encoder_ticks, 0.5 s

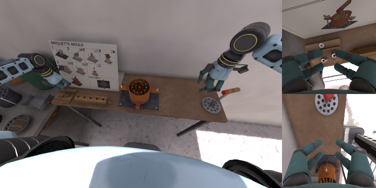R joints 99 65 -90 113 97 -95 -131, 435 -262 1007, 1 0 -100, -100 0 -1, 33, tips 19 -25 131, 19 25 131, -19 25 131, -19 -25 131. L joints 103 79 -123 75 99 -72 71, 430 561 857, -1 -1 -100, -21 -98 1, 24, tips 19 20 109, 19 -20 110, -19 -20 109, -19 20 109. Torso joints 682. Base. Head 7 57. Camera 122 10 1369, 53 6 -84, 12 -99 0
3176,2786,1022,3336,3147,963,553,33,19,-25,131,19,25,131,-19,25,131,-19,-25,131,3218,2951,653,2897,3170,1232,2851,24,19,20,109,19,-20,110,-19,-20,109,-19,20,109,682,0,0,2048,2126,2701

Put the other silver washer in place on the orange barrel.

3177,2786,1022,3337,3147,962,553,34,19,-25,131,19,25,131,-19,25,132,-19,-25,132,3128,2909,642,2806,3223,1319,2875,23,19,20,110,19,-20,110,-19,-20,109,-19,20,109,682,0,0,2048,2126,2701
